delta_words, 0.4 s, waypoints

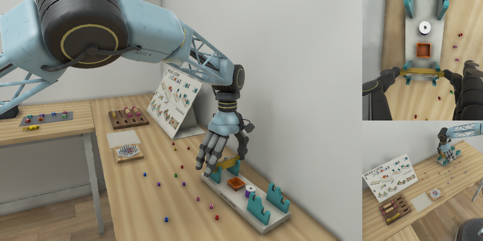R 165 432 668, 7 99 -12, -85 0 -53, 105, tips 0 -67 175, 30 107 171, 0 61 178, -30 95 177. Base. Camera 529, 1 40 92, 100 -2 0

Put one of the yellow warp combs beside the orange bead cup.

R left 2 down 6 tipaway 0 close 15t500513501i500501499m500480500r500500500 B500500500
